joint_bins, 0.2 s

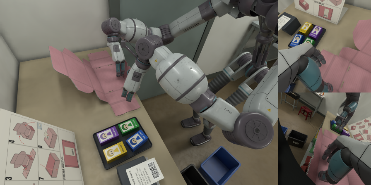R joints 65 24 -21 85 71 -96 -60, 756 -165 837, 1 2 -100, 3 100 2, 39, tips 21 28 153, 30 88 155, 6 88 154. L joints 84 30 -56 103 50 -103 124, 754 43 909, 0 -54 -84, -43 -76 49, 70, tips 21 -13 153, 30 -103 154, 6 -103 154. Torso joints 434. Base. Camera 892 565 1474, -24 -62 -75, -96 28 7

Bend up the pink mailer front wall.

121 131 130 138 130 127 131 85 128 128 128 128 128 128 128 128 128 114 129 146 127 138 136 152 150 128 128 128 128 128 128 128 128 128 128 128 128 128
